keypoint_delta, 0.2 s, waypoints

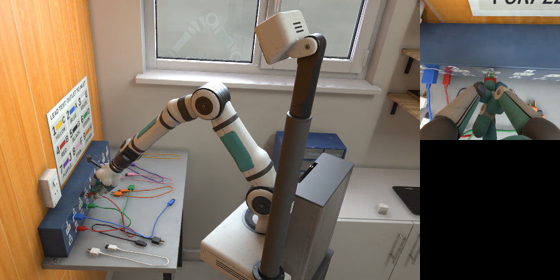R -421 839 1061, -65 76 -8, 57 55 60, 18, tips 0 24 108, -22 9 81, 9 16 145, 4 -7 129, -18 -4 145. Base. Camera 944, 3 48 88, 100 -5 0

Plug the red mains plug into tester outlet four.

R505505500490488503482486497t500504492i503498512m486483487r505496494l520508487 B500500500
